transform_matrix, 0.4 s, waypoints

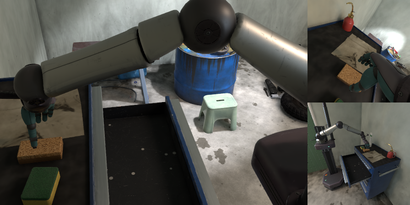R 332 678 1041, -2 14 -99, 99 12 0, 82, tips 15 -2 125, 21 95 125, 4 95 125, -12 96 122, -27 93 108. Camera -349 480 1593, 80 -13 -59, -17 -99 0
matrix: -0.120 0.993 -0.017 0.332 0.983 0.121 0.136 0.678 0.137 -0.001 -0.991 1.041; gripper: 0.082; thumb: 0.015 -0.002 0.125; index: 0.021 0.095 0.125; middle: 0.004 0.095 0.125; ring: -0.012 0.096 0.122; little: -0.027 0.093 0.108

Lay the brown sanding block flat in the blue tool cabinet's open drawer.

matrix: -0.103 0.995 -0.015 0.331 0.985 0.104 0.135 0.684 0.136 -0.001 -0.991 0.981; thumb: 0.015 -0.002 0.124; middle: 0.004 0.096 0.125; ring: -0.013 0.096 0.122; little: -0.028 0.097 0.106
